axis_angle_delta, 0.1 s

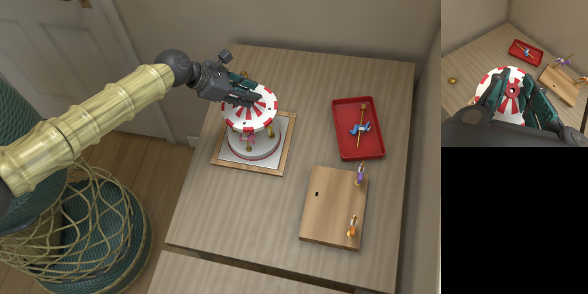R 827 -83 231, 69 7 -72, 9 -100 -1, 27. Camera 816 -785 1177, -7 51 -86, 98 -11 -15

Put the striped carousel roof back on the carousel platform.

position: 0.0 0.0 -0.6; rotation: -0.74 -0.65 -0.14 0.1; gripper: 0.0
